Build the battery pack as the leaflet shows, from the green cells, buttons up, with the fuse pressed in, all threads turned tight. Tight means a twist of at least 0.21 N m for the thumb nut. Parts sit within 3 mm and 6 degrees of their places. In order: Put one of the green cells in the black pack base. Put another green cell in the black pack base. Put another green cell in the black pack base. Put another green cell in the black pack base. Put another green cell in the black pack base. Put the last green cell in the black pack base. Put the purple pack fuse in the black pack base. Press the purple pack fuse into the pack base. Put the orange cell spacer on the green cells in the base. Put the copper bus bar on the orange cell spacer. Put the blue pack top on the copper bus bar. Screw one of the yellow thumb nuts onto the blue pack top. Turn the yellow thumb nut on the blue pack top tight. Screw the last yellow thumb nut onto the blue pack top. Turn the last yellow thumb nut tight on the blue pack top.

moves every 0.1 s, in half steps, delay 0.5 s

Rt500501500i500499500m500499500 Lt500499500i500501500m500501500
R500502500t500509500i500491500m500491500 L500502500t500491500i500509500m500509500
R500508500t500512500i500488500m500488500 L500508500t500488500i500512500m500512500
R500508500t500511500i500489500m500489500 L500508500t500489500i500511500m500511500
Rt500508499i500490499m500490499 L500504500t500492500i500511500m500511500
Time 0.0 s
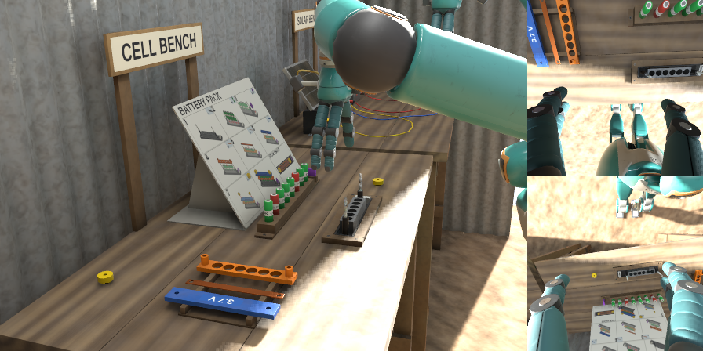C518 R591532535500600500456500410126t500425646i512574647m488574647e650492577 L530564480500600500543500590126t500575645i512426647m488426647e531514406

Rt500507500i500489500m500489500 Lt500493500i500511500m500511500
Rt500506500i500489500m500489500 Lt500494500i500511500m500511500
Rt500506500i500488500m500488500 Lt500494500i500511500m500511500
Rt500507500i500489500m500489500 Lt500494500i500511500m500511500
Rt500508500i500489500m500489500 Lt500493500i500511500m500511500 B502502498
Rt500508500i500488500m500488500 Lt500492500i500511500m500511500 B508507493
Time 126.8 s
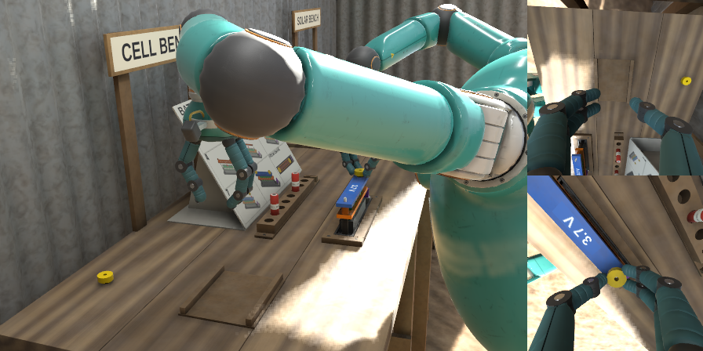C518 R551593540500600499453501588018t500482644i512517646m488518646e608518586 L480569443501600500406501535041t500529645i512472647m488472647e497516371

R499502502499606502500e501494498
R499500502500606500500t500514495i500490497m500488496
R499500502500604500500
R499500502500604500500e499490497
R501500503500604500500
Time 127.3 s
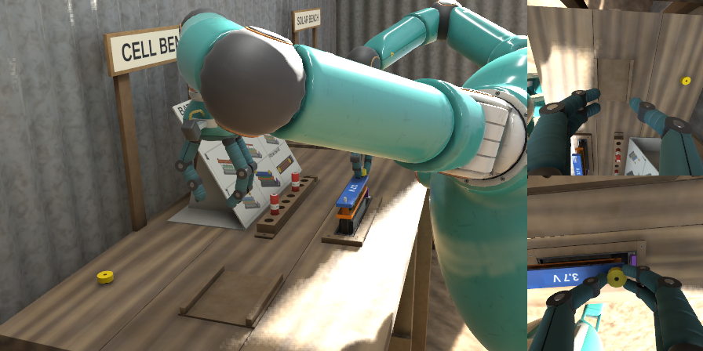C518 R550593540500600500546500589018t500482644i512517646m488518646e607515585 L480569443501600500406501535041t500529645i512472647m488472647e497516371

R501500503500604500500e500486496
R502500501499604502500
R502500501499606502500t500512495i500492497m500490496
R502500501500606500500
R502500501500604500500e498488492
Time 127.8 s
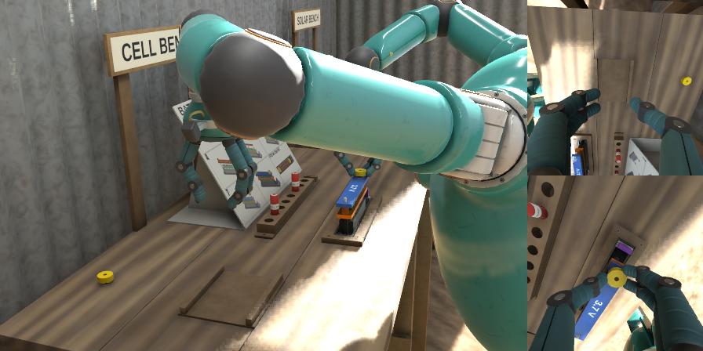C518 R550593541500600500599500510018t500482644i512517646m488518646e607513584 L480569443501600500406501535041t500529645i512472647m488472647e497516371

R502500501500604500500
R502500501500604500500
R502500501500604500500e500484493
R503500499500604500500
R503500499500604500500
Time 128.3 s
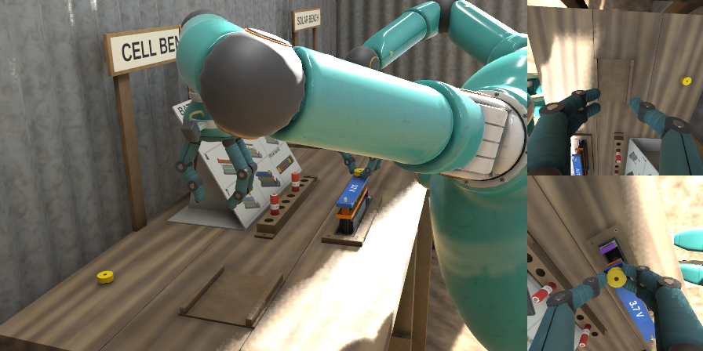C518 R550593541500600500564500423018t500482645i512517646m488518646e607511583 L480569443501600500406501535041t500529645i512472647m488472647e497516371

R501500498500598500500
R500500500500562500500
R500500500
hold
R500500500500500500500
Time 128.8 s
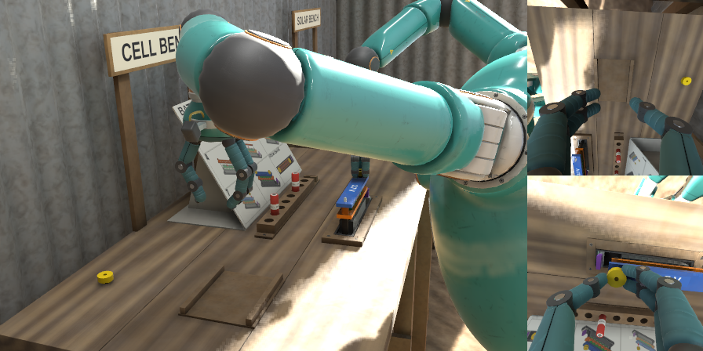C518 R551593541500600500472500404018t500482644i512517646m488518646e607507582 L480569443501600500406501535041t500529645i512472647m488472647e497517371

Rt500509497i500494498m500492498
Rt500503499i500498499m500497499
Rt500499500i500501500m500501500
Rt500498500i500502500m500502500
Rt500497500i500503500m500503500
Rt500496500i500504500m500504500
Rt500494500i500507500m500506500
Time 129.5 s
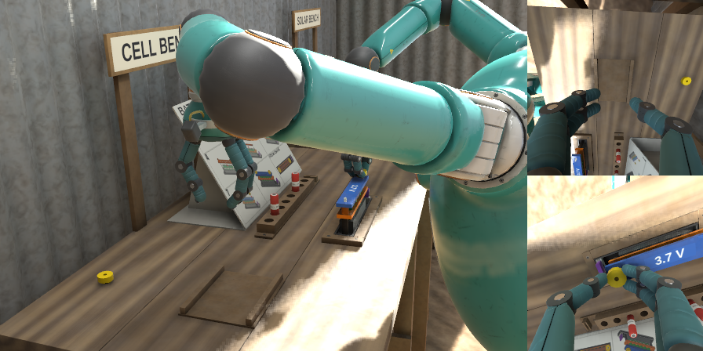C518 R551593541501600500439500421018t500482644i512517646m488518646e607506581 L480569443501600500406501535041t500529645i512472647m488472647e497517371

Rt500494500
Rm500504501
Ri500502501
R500500500500494500500t500499501
R500500500500458500500
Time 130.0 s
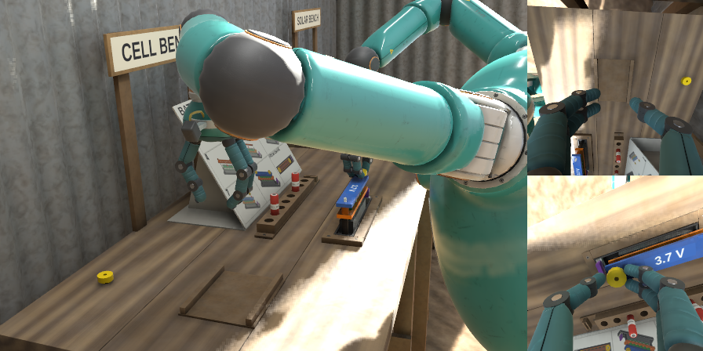C518 R551593541501600500439500421027t500477645i512521646m488522646e607506581 L480569443501600500406501535041t500529645i512472647m488472647e497517371

R497498501500418500500e501504503
R497498501500400500500
R497498501500398500500
R500500500500396500500e501512505
R500498500500396500500
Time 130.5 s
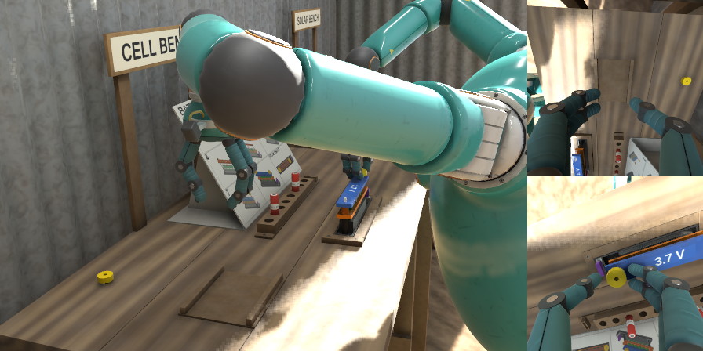C518 R551593541501600500444501417038t500472645i512527647m488527647e607506581 L480569443501600500406501535041t500529645i512472647m488472647e497517371

R498496499500396500500
R498498499500398500500e497508501
R498500499500398500500
R499500497500396500500
R499500497500396500500e499504502
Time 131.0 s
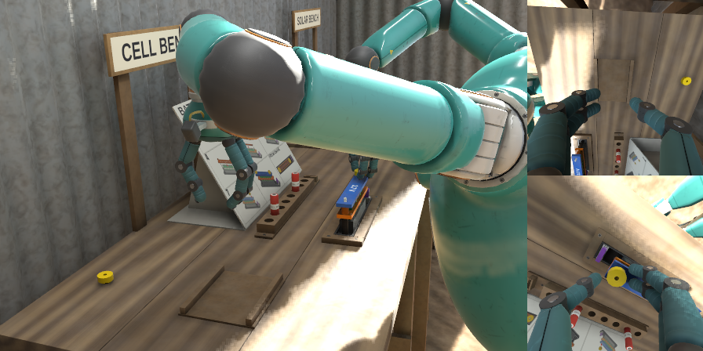C518 R551592541500600500533500406038t500472646i512527647m488527647e607509583 L480569443501600500406501535041t500529645i512472647m488472647e497516371

R501500498500398500500
R499498497502398501500
R501500498500396500500
R501500498501396498500
R500500500500398500500e499508502
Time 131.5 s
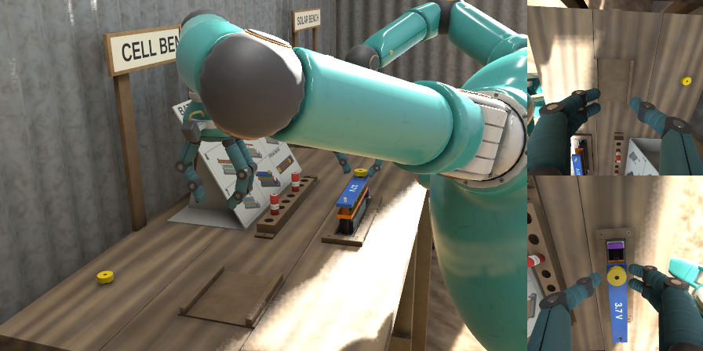C518 R550592541500600500597500474038t500472646i512527647m488527647e607512584 L480569443501600500406501535041t500529645i512472647m488472647e497516371

R501500498500396500500
R503500499500396500500
R503500499500398500500e500504500
R502502501500398500500
R502502501500396500500
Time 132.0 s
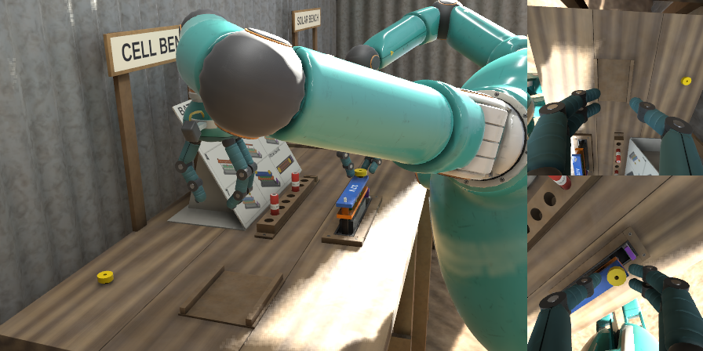C518 R550592540500600500576500565038t500472646i512527647m488527647e607515585 L480569443501600500406501535041t500529645i512472647m488472647e497516371

R502504501500396500500
R502500501500396500500e502508504
R502500501501398498500
R502502501500398500500e500504500
R499502502500404500500
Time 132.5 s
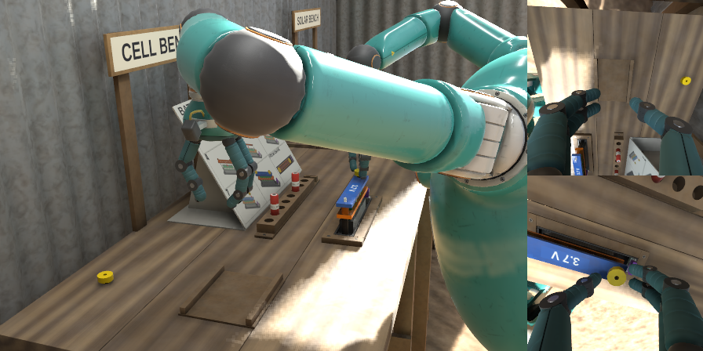C518 R551592540500600500490500599038t500472646i512527647m488527647e608516586 L480569442501600500406501535041t500529645i512472647m488472647e497516371

R501502503500440500500
R500502500500478500500
hold
hold
Rt500505500i500495500m500495500
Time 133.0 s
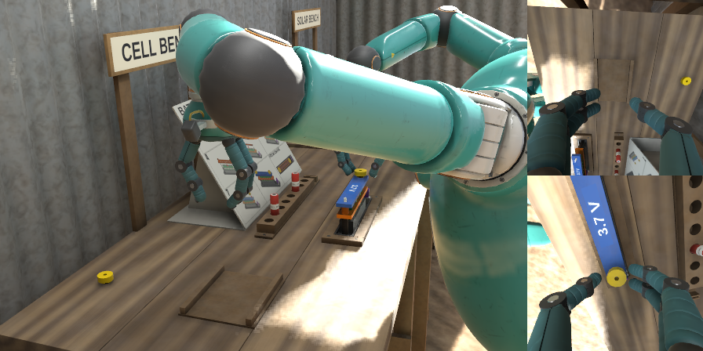C518 R551592541500600499413500548038t500472646i512527647m488527647e608519587 L480569442501600500406500535041t500529645i512472647m488472647e497516371

Rt500513500i500487500m500487500
hold
Rt500511496i500491497m500492497
Rt500522489i500482492m500484493
Rt500532481i500474487m500476488
R500500500500506500500t500533480i500472487m500475488
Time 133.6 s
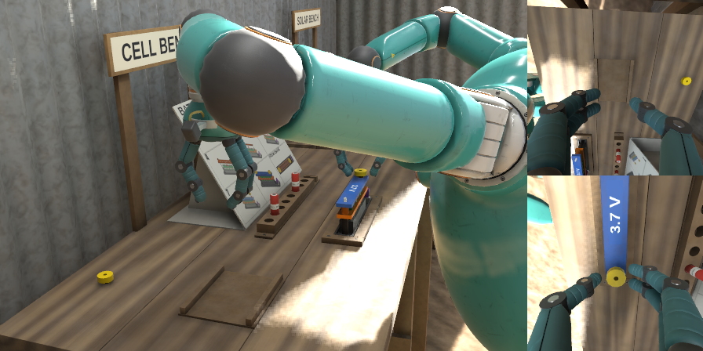C518 R551592541500600500405500532036t500473646i512526647m488526647e608520587 L480569443501600500406501535041t500529645i512472647m488472647e497516371

R501498498500542500500t500528485i500477490m500479491
R501498498500580500500t500525487i500479491m500481492
R499498497500598500500i500478491e501486498
R498498499500600500500
R498498499500602500500
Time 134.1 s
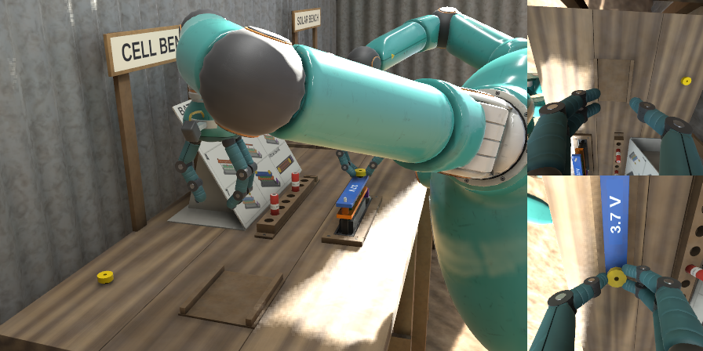C518 R551593541500600500405500532016t500483645i512517646m488516646e608520587 L480569443501600500406501535041t500529645i512472647m488472647e497516371

R500498500500602500500
R500498500499602502500e499490495
R498498499499602502500
R497498501500600500500
R497498501500600500500e498488496
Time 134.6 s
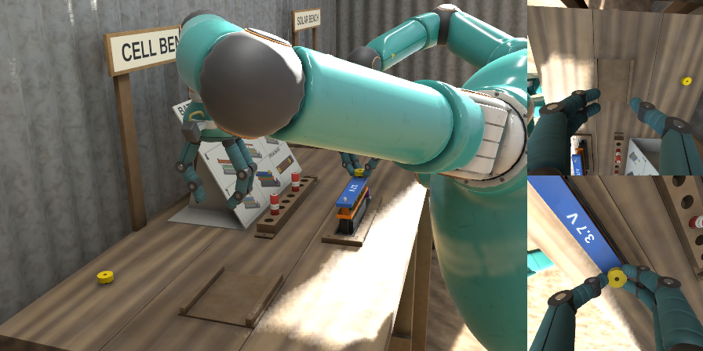C518 R551593540500600500447500585016t500484644i512517646m488516646e608518586 L480569443501600500406501535041t500529645i512472647m488472647e497516371

R497498501500602500500
R499498502499602502500
R499498502499602502500e502490497
R498498503499602502500
R498498503500602500500e502484497
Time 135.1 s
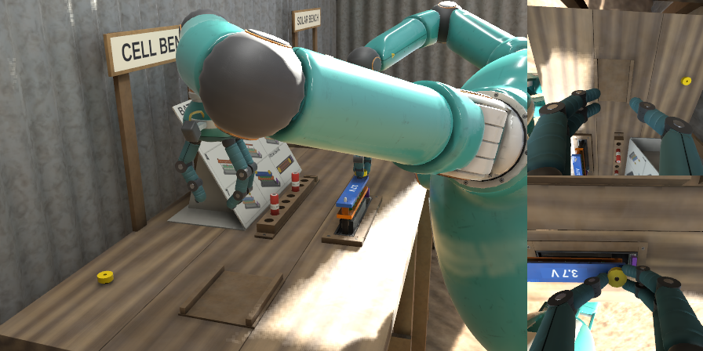C518 R551593540500600500538500593016t500484644i512517646m488516646e607517586 L480569443501600500406501535041t500529645i512472647m488472647e497516371

R501500503500594500500
R502498501500558500500i500478490
R502498501499522502500t500529484i500475488m500477490
Rt500532481i500472486m500475488
R500498500500500500500t500535478i500470484m500472486
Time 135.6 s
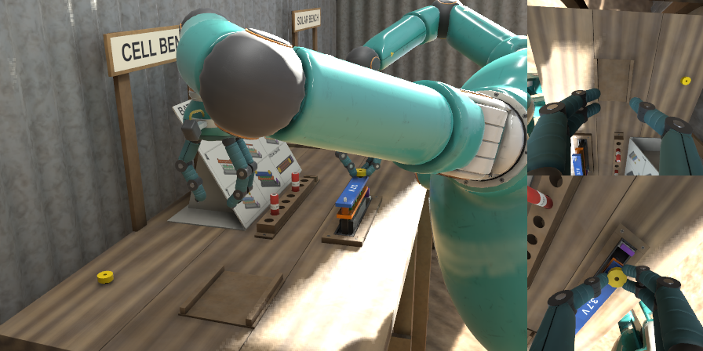C518 R550593541499600500597501523016t500483644i512517646m488516646e607514584 L480569443501600500406501535041t500529645i512472647m488472647e497516371

R499498502500506500500
R499498502500536500500
R501498503500568500500
R501498503500582500500e500486496
R501498503502586501500
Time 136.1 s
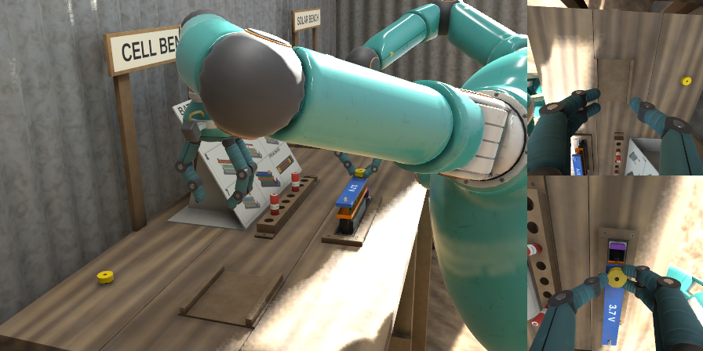C518 R550593541499600500597501478016t500484644i512517646m488516646e607513584 L480569443501600500406501535041t500529645i512472647m488472647e497516371

R502498501502586501500
R503498502500580500500
R501498503500550500500
R499498502502520501500
hold
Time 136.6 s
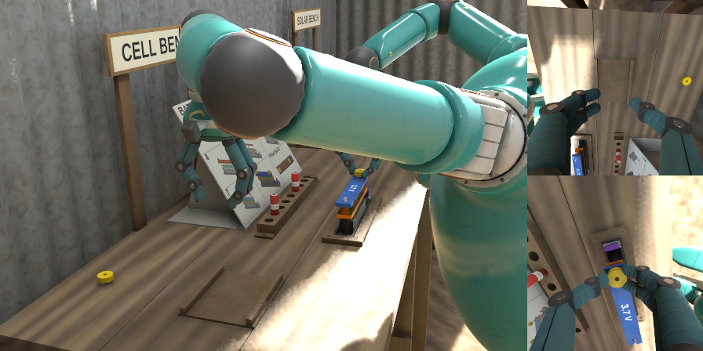C518 R550593541500600500580500441015t500484644i512517646m488516646e607511584 L480569443501600500406501535041t500529645i512472647m488472647e497516371

hold
Rt500527485i500477489m500478490
Rt500510496i500492497m500492497
Rt500499500i500501500m500501500
Rt500498500i500502500m500502500
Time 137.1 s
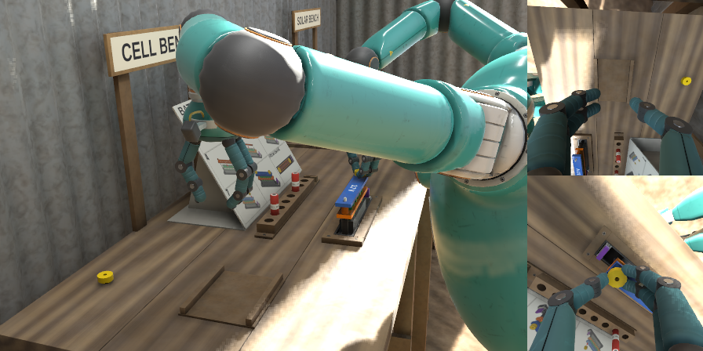C518 R551593541500600501538500408016t500484644i512517646m488516646e607510583 L480569442501600500406501535041t500529645i512472647m488472647e497516371

Rt500497500i500502500m500502500
Rt500496500i500503500m500503500
Rt500492500i500507500m500507500
Rt500493501i500507500m500508500
Rt500495501i500505500m500506500
Ri500502500m500502500
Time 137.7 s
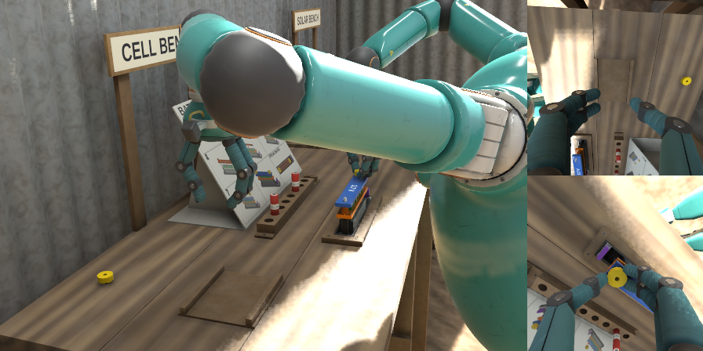C518 R551593541500600501538501407020t500482645i512519646m488519646e607510583 L480569443501600500406501535041t500529645i512472647m488472647e497516371

R500496500
R503476502t500499500
R509456508
R527454533e557482506
R547458561498500499500e591490512
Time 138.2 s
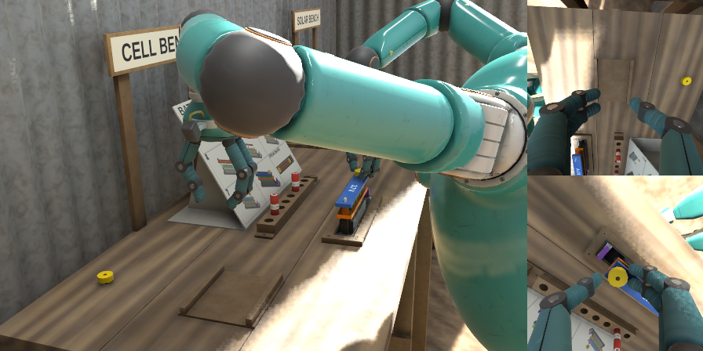C518 R551593542500600501538501407036t500474645i512527646m488527646e607510583 L480569443501600500406501535041t500529645i512472647m488472647e497516371

R561462576e608502514
R564462580e607510508
R562462579500502500500e602512501
R562466579
R560466578
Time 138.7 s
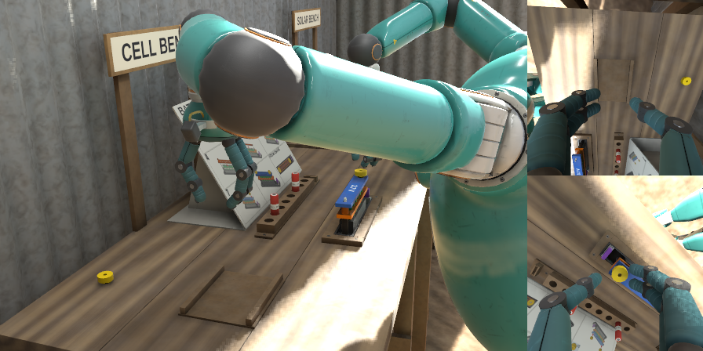C518 R553585545500600501538501407038t500472645i512527646m488527646e614507583 L480569442501600500406501535041t500529645i512472647m488472647e497516371

R558468574
R546474560
R534482541
R515490521501502498500
hold
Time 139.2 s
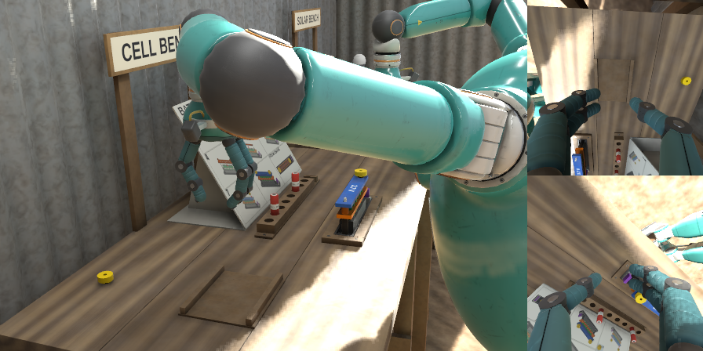C518 R570575566499600500537500407038t500472645i512527646m488527646e643510585 L480569442501600500406501535041t500529645i512472647m488472647e497516371

hold
R500500500
hold
L495502504501498498500
L481506512503496499500
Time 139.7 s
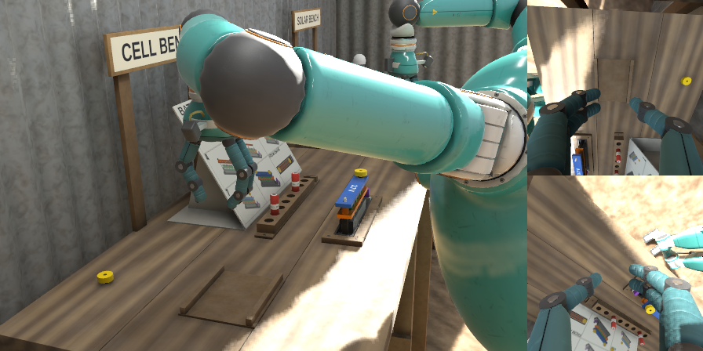C518 R581569580500600500536500407038t500472645i512527646m488527646e656514582 L480569443501600500406501535041t500529645i512472647m488472647e497516371

L462514521503494499500
L445522530502490497500
L430532535502488497500
L419542538503486499500
L415550537502484501500
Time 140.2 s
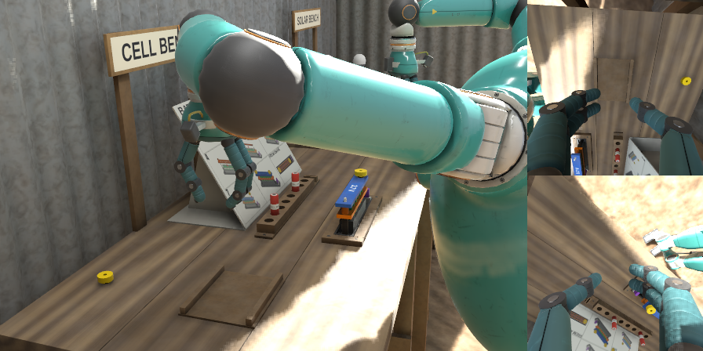C518 R581569580500600500536500407038t500472645i512527646m488527646e656514582 L480569443501600500406501534041t500529645i512472647m488472647e497516371

L415556533499484502500
L419560526499484502500
L430558519498486503500
L442550512497490505500
L458538508498492503500
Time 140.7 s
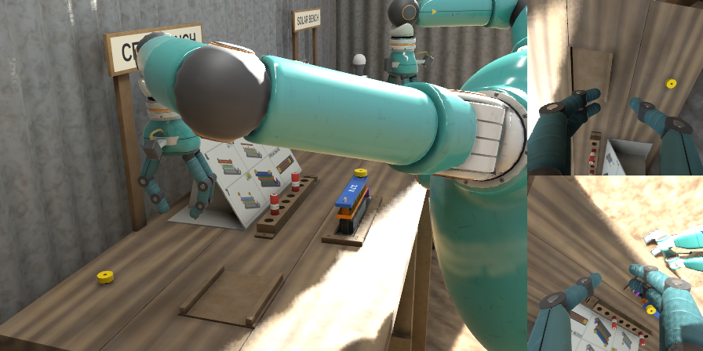C518 R581569580500600500536500407038t500472645i512527646m488527646e656514582 L462578452503600503403503524041t500529645i512472647m488472647e490519381

L477522503
L492508502499498502500
hold
L500500500
hold
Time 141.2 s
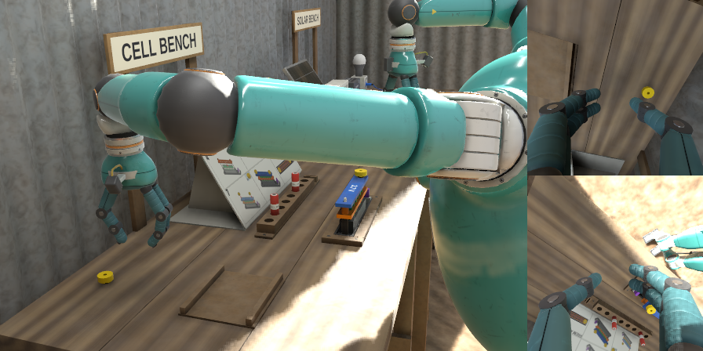C518 R581569580500600500536500407038t500472645i512527646m488527646e656514582 L443592458502600501401501512041t500529645i512472647m488472647e482527394

L500498500
L493484503
L484468507501498503500
L457472516501492503500
L432490524500488500500
L430512528500486500500
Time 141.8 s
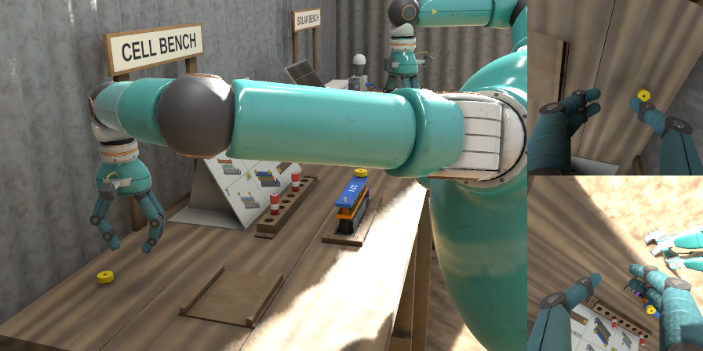C518 R581569580500600500536500407038t500472645i512527646m488527646e656514582 L441594458501600500401501510041t500529645i512472647m488472647e481528397

L442530523500488500500
L465546512
L486554503499498502500
L496550500
L498542499
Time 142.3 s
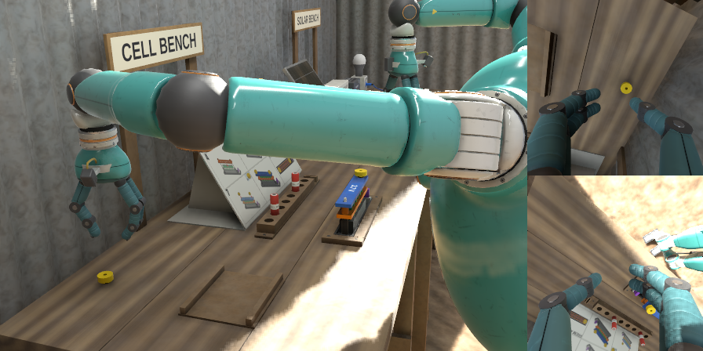C518 R581569580500600500536500407038t500472645i512527646m488527646e656514582 L430590462500600501400500504041t500529645i512472647m488472647e480529405

L500526500
hold
hold
hold
L503514502
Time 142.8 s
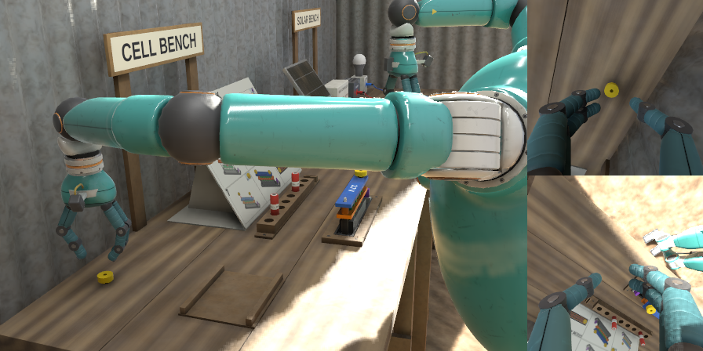C518 R581569580500600500536500407038t500472645i512527646m488527646e656514582 L423602464500600500400500500041t500529645i512472647m488472647e478536415

L508530502e498508499
L506538501e499510502
L500534500
L500522500
hold
hold
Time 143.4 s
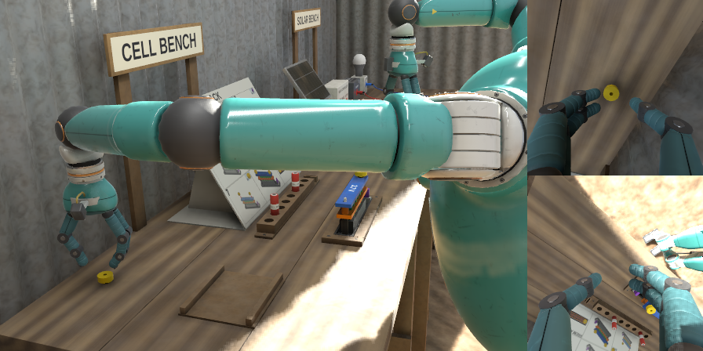C518 R581569580500600500536500407038t500472645i512527646m488527646e656514582 L424605465500600500400500500041t500529645i512472647m488472647e478538414

hold
Lt500496500i500504500m500505500
Lt500488500i500512500m500513500
Lt500488500i500512500
Lt500498499i500502499m500502499
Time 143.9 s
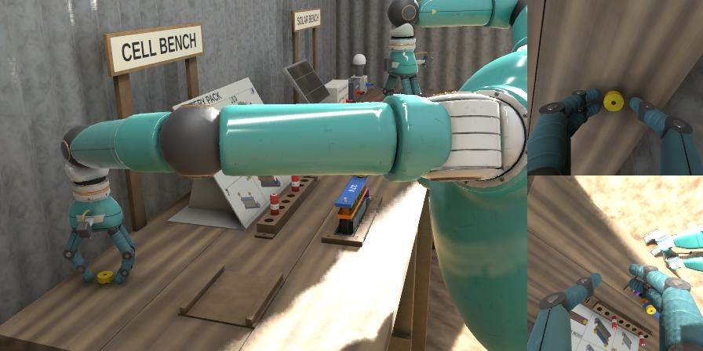C518 R581569580500600500536500407038t500472645i512527646m488527646e656513582 L425612465500600500400500500041t500529645i512472647m488472647e478540415

Lt500492497i500507498m500507498
Lt500484493i500513495m500512495
L500496500t500479491i500517494m500517494
L500476500t500481492i500516494
L500450500
L500422500t500485494i500514495m500512496
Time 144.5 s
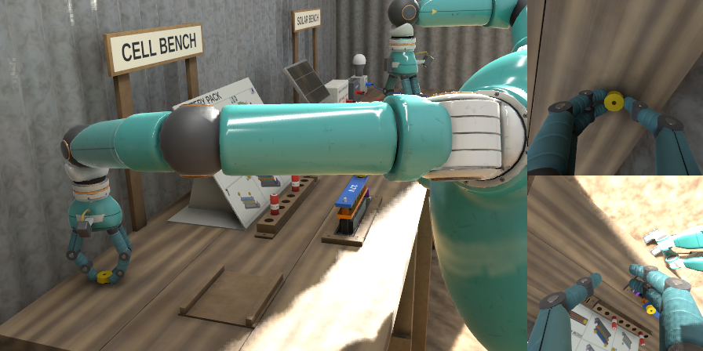C518 R581569580500600500536500407038t500472645i512527646m488527646e656513582 L424612465500600500400500500022t500520646i512480647m488482647e478540415

L506406501t500489496i500511497m500509497
L531410511499496497500
L558430523499494497500t500488496
L579460531500492500500i500511496
L594486538500492500500t500487495i500512496m500510497
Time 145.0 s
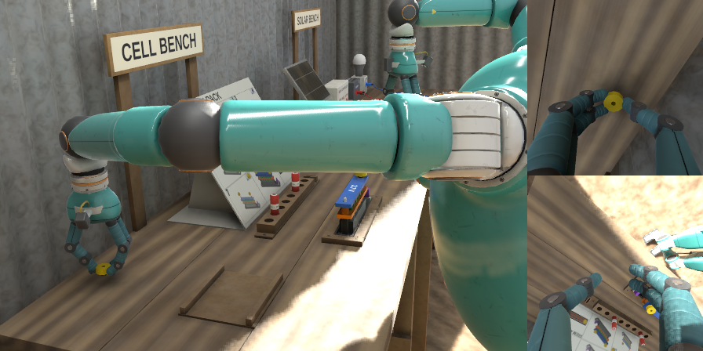C518 R581569580500600500536500407038t500472645i512527646m488527646e656513582 L424607465500600500400500500017t500517644i512482646m488484646e478537414

L600500539500490500500t500485494i500513495m500511496
L600502539501490498500t500483493i500514495m500512496e504482493
L602502540499490497500t500481492i500516494m500514495
L602500540499490497500t500482492
L602500540501490498500
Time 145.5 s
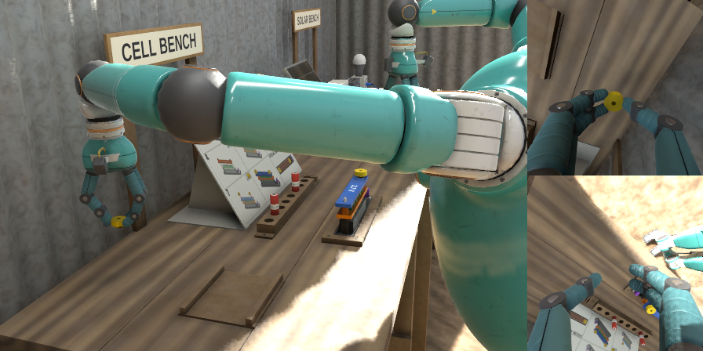C518 R581569580500600500536500407038t500472645i512527646m488527646e656513582 L436587469500600500400500496017t500518645i512482646m488484646e480527409

L600500539501490498500
L600500539500490500500
L601500542500490500500
L601500542499490497500
L600500539499490497500e504488556
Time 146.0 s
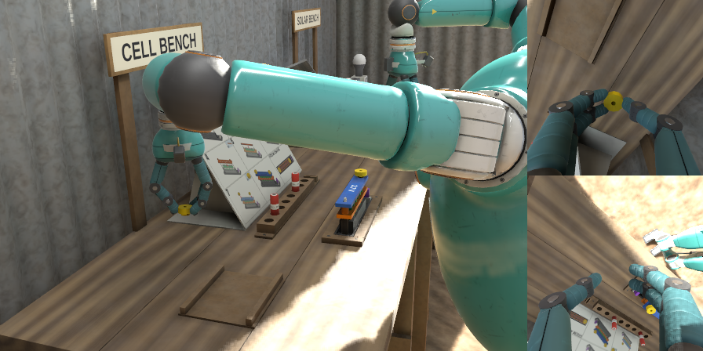C518 R581569580500600500536500407038t500472645i512527646m488527646e656513582 L463587480500600500401500487017t500517645i512482646m488484646e480523408

L600500539501490498500e508484561
L602502540501490498500
L602502540500490500500
R500502500 L600500539500490500500
L598498538501490498500
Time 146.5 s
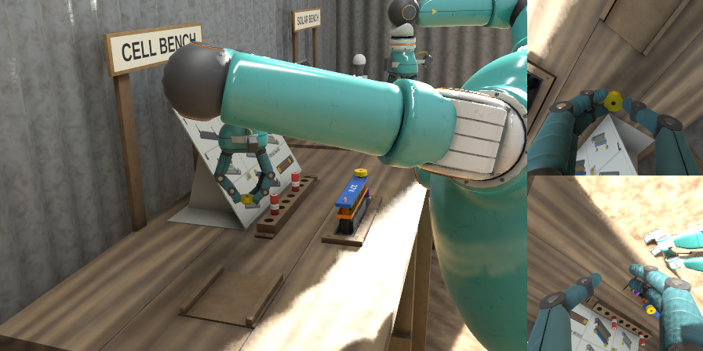C518 R581569580500600500536500407038t500472645i512527646m488527646e656513582 L491587491500600500403500477016t500517645i512482646m488484646e480522418

L593502535501492498500
L568512527500494500500
L541518517500496500500
L519512507
L506504501
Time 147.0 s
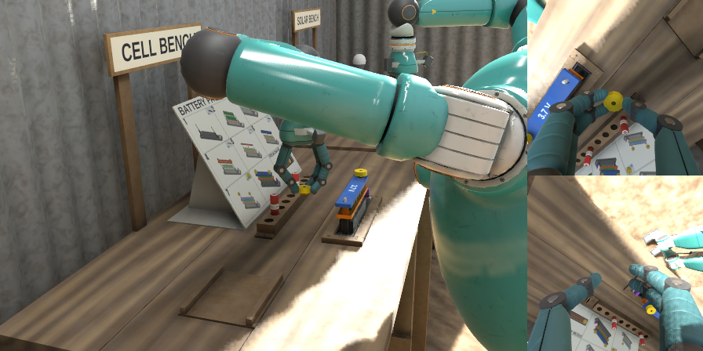C518 R581569580500600500536500407038t500472645i512527646m488527646e656513582 L519587501500600500405500468016t500517645i512482646m488484646e484518437

L500500500501500498500
hold
L499500497
L502502489
L507502481498500499500
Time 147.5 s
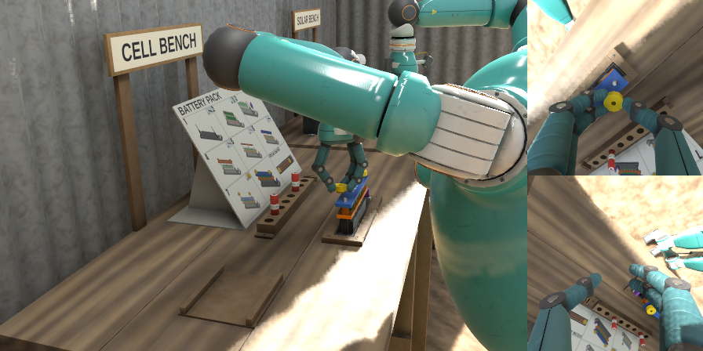C518 R581569580500600500536500407038t500472645i512527646m488527646e656513582 L535589507500600500407500464016t500517645i512482646m488484646e489518450

L509502477
L508502479
L504506489
L500508496
L500510500
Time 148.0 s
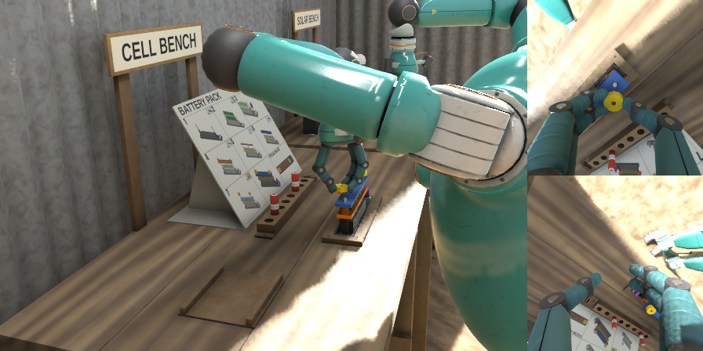C518 R581569580500600500536500407038t500472645i512527646m488527646e656513582 L535590506500600500407500464016t500517645i512482646m488484646e488519450

L500510500
Lt500485493i500514494m500512495
L500504500t500487495i500511496m500509497
Lt500485494i500513495m500511496
Lt500483492i500514494m500512495
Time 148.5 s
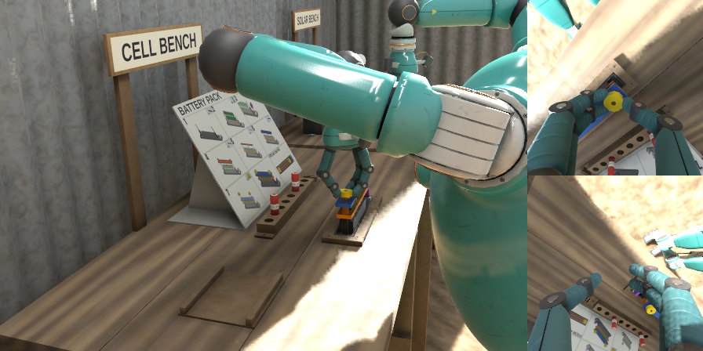C518 R581569580500600500536500407038t500472645i512527646m488527646e656513582 L536591502501600499407501464016t500517644i512482646m488484646e488519448

L500504500500508500500t500481492i500515494m500513495
L500504500499546502500e501500503
L500504500499586502500
L500504500499606502500
L500504500499610502500
L500504500499612502500
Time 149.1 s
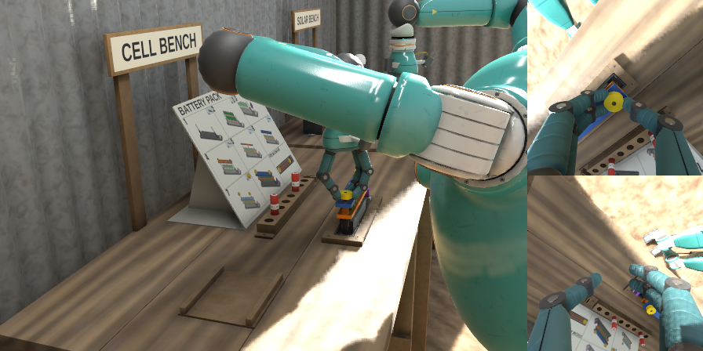C518 R581569580500600500536500407038t500472645i512527646m488527646e656513582 L536592502501600499407501464016t500517645i512483646m488485645e487519448

L500504500497612501500
L500504500499612502500e500510504
L500504500499610502500
L501504498499610502500
L501504498499612502500
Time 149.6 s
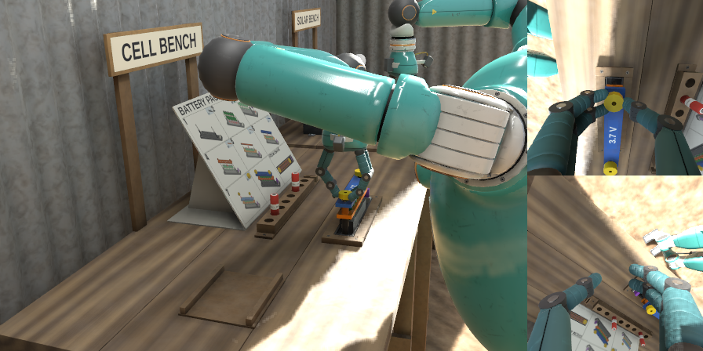C518 R581569580500600500536500407038t500472645i512527646m488527646e656513582 L537592503500600499411500545016t500517645i512483646m488485645e487522449

L501504498499612502500
L499504497499612502500e498508499
L499504497500610500500
L499504497500610500500
L498504499499612502500
